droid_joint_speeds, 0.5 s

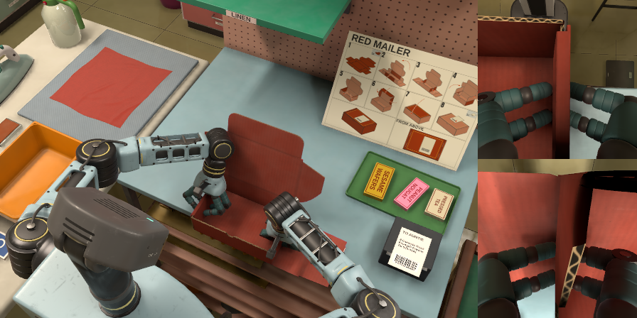R joints 62 37 -79 103 57 -81 -28, 484 -111 824, 20 3 -98, -6 100 2, 0, tips 19 -6 107, 19 6 107, -19 5 107, -19 -7 106. L joints 73 22 -89 68 95 -99 -41, 449 120 835, -45 3 -89, -2 100 5, 10, tips 19 13 109, 19 -13 109, -19 -13 109, -19 13 109. Torso joints 681. Base. Camera -118 -341 2011, 52 31 -79, 48 -88 -3

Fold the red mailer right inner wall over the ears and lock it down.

[0.01, -0.01, 0.00, 0.02, -0.01, -0.01, 0.02, 1.00, 0.000, 0.000, 0.000, 0.000, 0.000, 0.000, 0.000, 0.000, 0.002, 0.000, 0.000, 0.000, -0.02, 0.04, 0.03, 0.01, 0.02, 0.03, -0.07, 1.00, 0.000, -0.020, -0.016, 0.000, 0.024, -0.025, 0.000, 0.024, -0.025, 0.000, -0.025, -0.026, 0.000, 0.000, 0.000, 0.000]
